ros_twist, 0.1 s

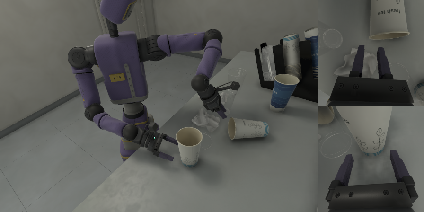R 399 169 817, 41 86 -31, 90 -43 0, 68. L 296 396 873, 7 55 -84, 94 -31 -13, 23. Camera 868 126 1385, -80 2 -60, 10 99 -11

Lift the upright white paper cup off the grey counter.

right_twist: {linear: {x: 0.047, y: 0.097, z: -0.055}, angular: {x: 0.00, y: 0.00, z: 0.00}}
right_gripper: {position: 0.068}
left_twist: {linear: {x: -0.009, y: 0.052, z: -0.079}, angular: {x: 0.00, y: 0.00, z: 0.00}}
left_gripper: {position: 0.023}
